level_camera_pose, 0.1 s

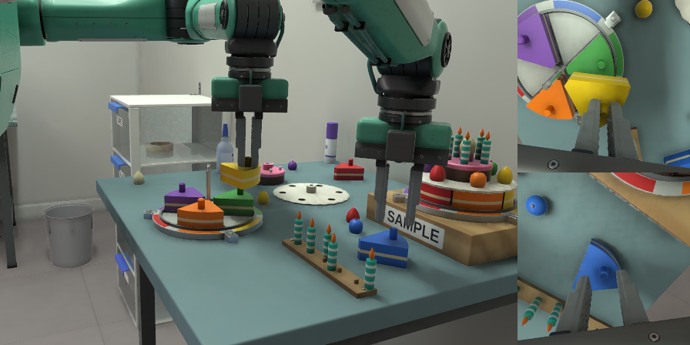R 184 196 611, 0 100 0, 94 0 -34, 27. L -13 154 737, 0 100 0, 100 0 6, 9. Camera 260, 1 23 97, 100 -3 0
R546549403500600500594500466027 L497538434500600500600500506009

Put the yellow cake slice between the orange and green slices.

L493542429500600500599500489000
